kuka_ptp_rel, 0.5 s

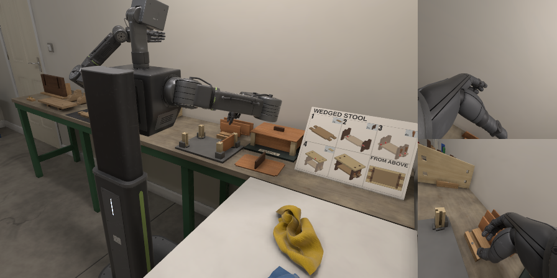R joints 71 53 -83 100 86 -39 13, 540 -126 127, -11 30 -95, 82 57 9, 22, tips 12 22 104, 20 56 105, 6 57 105, -8 34 55, -18 33 50. L joints 35 81 12 126 92 -49 105, 436 251 564, 38 -92 -9, -92 -39 1, 81, tips 13 10 103, 18 -89 104, 3 -89 105, -11 -90 102, -24 -88 86. Torso joints 723. Base. Camera -702 -812 617, 77 51 -39, 55 -83 0

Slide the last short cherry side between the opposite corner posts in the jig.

R: PTP_REL {A1 0.79, A2 -10.10, A3 0.42, A4 -7.40, A5 -19.13, A6 -7.20, A7 30.28}
R: GRIP(22.0)
L: PTP_REL {A1 -0.02, A2 -0.02, A3 0.06, A4 0.02, A5 0.00, A6 -0.04, A7 0.01}
